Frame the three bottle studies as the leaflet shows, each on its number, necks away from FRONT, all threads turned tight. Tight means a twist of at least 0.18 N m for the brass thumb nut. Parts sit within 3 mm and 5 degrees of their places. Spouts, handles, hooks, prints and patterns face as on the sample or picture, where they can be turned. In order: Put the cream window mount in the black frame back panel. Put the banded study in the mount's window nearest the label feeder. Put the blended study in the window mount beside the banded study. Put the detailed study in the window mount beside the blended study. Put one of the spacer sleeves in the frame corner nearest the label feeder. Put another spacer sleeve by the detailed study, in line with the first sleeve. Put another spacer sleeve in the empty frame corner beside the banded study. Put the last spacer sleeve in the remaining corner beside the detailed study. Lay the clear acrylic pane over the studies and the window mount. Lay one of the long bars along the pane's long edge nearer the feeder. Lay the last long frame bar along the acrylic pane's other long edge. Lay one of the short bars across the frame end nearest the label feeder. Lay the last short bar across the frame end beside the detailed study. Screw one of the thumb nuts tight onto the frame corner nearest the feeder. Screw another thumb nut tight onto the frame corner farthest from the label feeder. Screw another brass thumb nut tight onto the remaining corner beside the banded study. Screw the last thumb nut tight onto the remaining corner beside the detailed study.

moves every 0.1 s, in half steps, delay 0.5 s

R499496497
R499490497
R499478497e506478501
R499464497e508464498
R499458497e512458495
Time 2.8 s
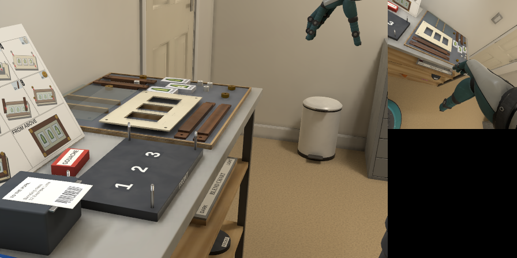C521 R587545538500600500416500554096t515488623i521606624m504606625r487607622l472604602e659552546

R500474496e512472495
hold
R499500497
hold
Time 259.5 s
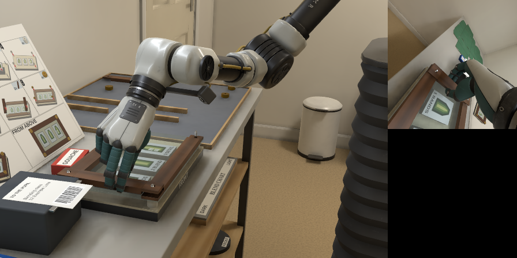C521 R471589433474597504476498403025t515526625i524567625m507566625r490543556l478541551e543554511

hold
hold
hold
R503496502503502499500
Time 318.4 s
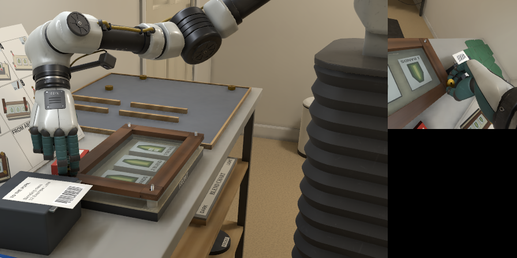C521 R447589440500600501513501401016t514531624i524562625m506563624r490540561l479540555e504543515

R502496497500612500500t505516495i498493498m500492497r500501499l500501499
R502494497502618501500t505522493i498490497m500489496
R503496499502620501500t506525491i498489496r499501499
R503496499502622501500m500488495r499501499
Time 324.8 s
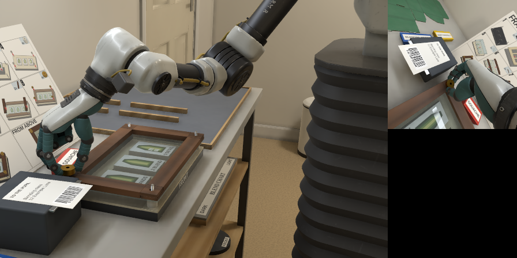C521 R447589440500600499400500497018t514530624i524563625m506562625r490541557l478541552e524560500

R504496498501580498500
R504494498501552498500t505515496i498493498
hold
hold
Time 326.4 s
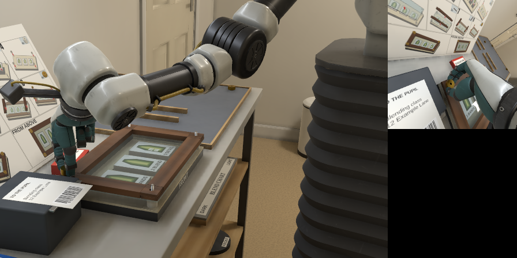C521 R447589440499600500459500591017t514530624i524563625m506561625r490543556l478542551e521539468

R503496499501412498500t501494500i500506500m500507500r500499501l500499501
R503496499501394498500t501496500m500507500r500499502l500500503
R505496503500382500500r500498506l500499504
R503494502500380500500m500501500r500499504l501498506
R503494502500378500500r500499507
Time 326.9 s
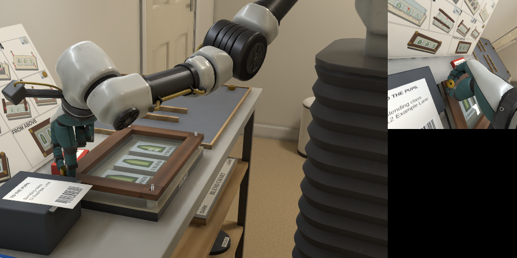C521 R447589440500600500441500581022t514528624i524565625m506564625r490543556l478542551e523546473

R503494499498378499500l501500502
R503496499498378499500r500499503l500500502
R503496499498380499500r500500502
R502496501498386499500
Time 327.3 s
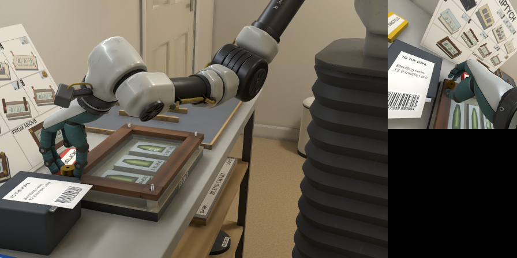C521 R447589440500600501404500528032t515524624i524570625m506571625r490541560l478541554e525558493

R502494501498396499500l501499501
R502494501498404499500
R500494500498408499500
R500496500499408497500m501501500
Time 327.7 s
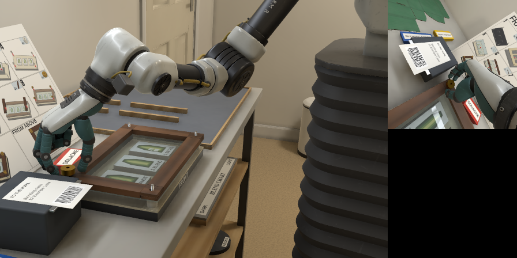C521 R447589440500600501420501440031t515524624i524570625m506570625r490540565l478540559e517556515

R501496498499410497500
R503496495498412499500m501504501
R505496496500416500500m501505501
R508496495500434500500
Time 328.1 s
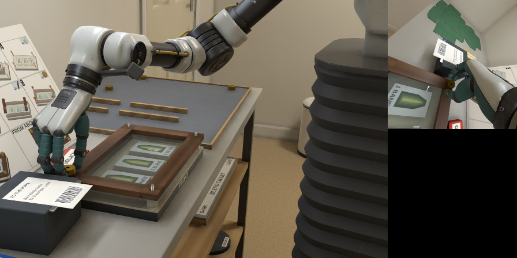C521 R447589440499600501468501405030t515524624i524570625m506568625r490540566l479539560e508547520

R508496498501464498500m501505501
Rm500505501
hold
Rm500505501
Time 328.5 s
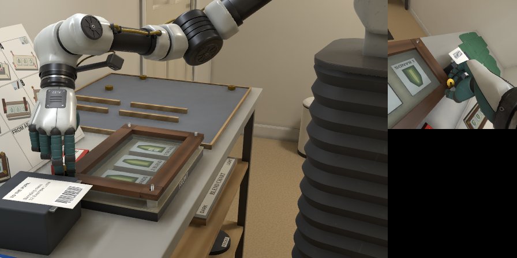C521 R446589440499600500527500404030t515524624i524570625m506567625r490540566l479539560e502540506

Rt500505500i500495500m500498501
Rm500496500
R504498500500502500500i500495500m500495500
R503498502500504500500t500499500i500496500m500494500
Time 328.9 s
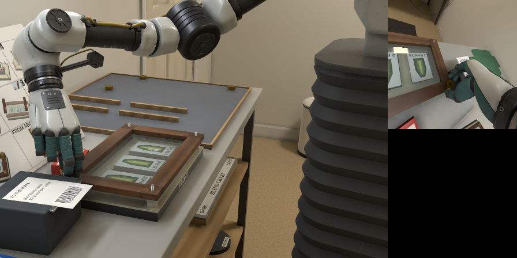C521 R447589440500600499548500412031t515524624i524570625m507570625r490540566l479539560e501536499

R503496502500504500500t501510497i499496498m499496498r500500499l500500499
R503496502500508500500t502525491i498489496m499490495r500500497l500500498
R502496501500518500500t504538483i497483493m499485492l501500497
R503494499502546501500t505539481i497481492m499485492r500500497
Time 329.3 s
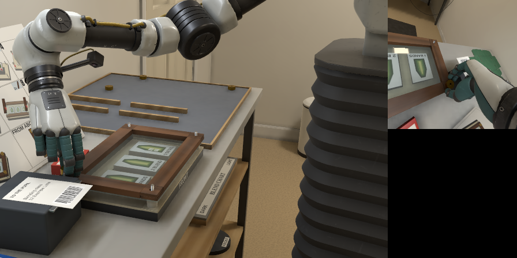C521 R447589440500600500548500412024t515527624i524565625m507567625r490540566l479539560e501536499

R503494499502572501500t506539481i497479492m499484493r500500497l501501497
R504494500499586502500t506538482r500500497
R503494499497592501500t506535484i497481493m501486494r500500497l500500498
R504494498499592502500t504530487i497485495m501489495r500500497l500500498
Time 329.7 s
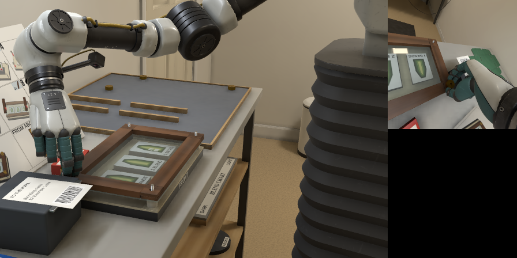C521 R447590440500600500544500410017t514530623i523563624m506562624r490540564l479539558e502538502

R504496498500594500500t503523491i497489496m501492496l500501498
R504496498500594500500t502517494i498492497m500495497r500501497l500501498
R504496498500602500500t502512497i498494498m501496499l500501498
R502496497500610500500t502510497i499494498m501497499
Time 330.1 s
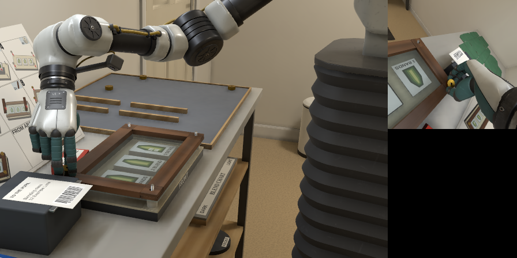C521 R447589440500600501498501400015t514532623i524561625m504561624r490540561l479540555e506545518

R501496498502618501500t503512497i498492498m500495499r500501499l500501499
R503496499502622501500t504515496m500494498
R503496499503622499500t504519494i498490497m500492497r500501499
R503496499503622499500t504520493i498489496r500501499
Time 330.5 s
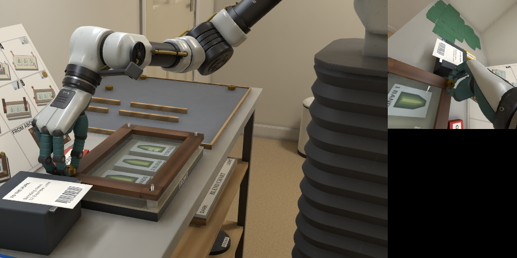C521 R447589440500600500439500420017t514531623i524563625m505562624r490541558l478540552e514554519

R503496499503620499500t504519494
R503496499503622499500t504518494i498490497m500493497r499501500
R503494499503612499500
R503494499503596499500
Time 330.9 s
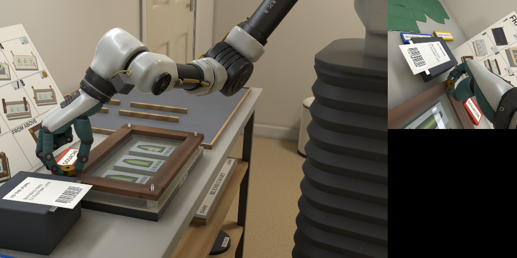C521 R447589440500600499401500487017t514530624i524563625m506562625r490542557l478541551e524560500

R504494500501580498500t505517495i498491497m500494498
R504494500501552498500
Rt505516495
hold
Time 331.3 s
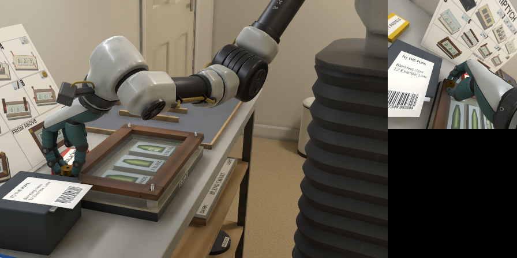C521 R447589440500600499422500562017t514530624i524562625m506562624r490543556l478542551e524550478

hold
Rt502508498i499496499m500497499
R504494500501492498500t499500500i500499500m500500501
R504494500501466498500t500498500i500502500m500502500
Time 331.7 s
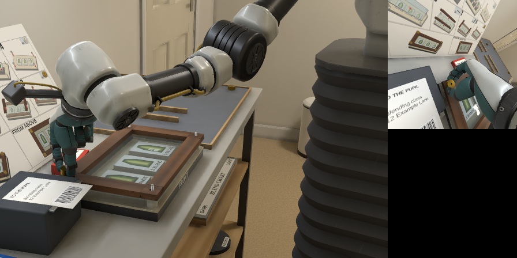C521 R447589440500600500458500591017t514530624i524562625m506563625r489543556l478542551e521539468

R504496500501438498500t500496500i500504500m500504500
R504498500500412500500t501494500i500506500m500506499r500499502l500499501
R504498500500394500500m500506500r500498504l500499504
R505496503500382500500t501498500m500503500r500499503l500499503
